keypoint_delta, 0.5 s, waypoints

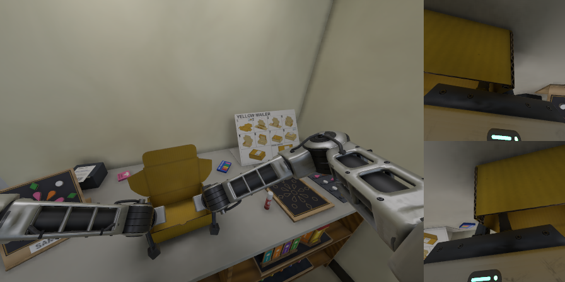R -24 473 389, -18 78 60, -93 5 -35, 17. L -218 487 318, -21 82 53, -94 -3 -34, 17. Base. Camera 1289, 0 47 88, 100 0 0

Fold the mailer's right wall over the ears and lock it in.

R502501502497501498506501501 L500506500498497503498498503 B500500500
